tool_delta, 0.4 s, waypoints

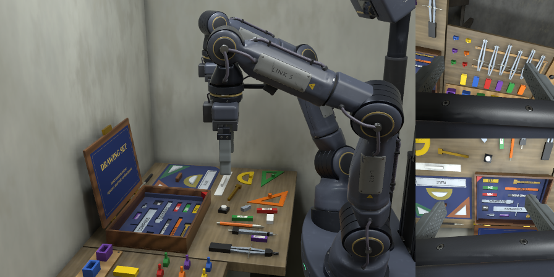R 13 353 1328, 0 100 0, -9 0 -100, 110. L 30 351 894, 0 100 0, -9 0 -100, 110. Base. Camera 695, -1 33 94, 100 3 0

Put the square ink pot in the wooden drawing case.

R502501499500500500500 L502500500500500500500 B504497511
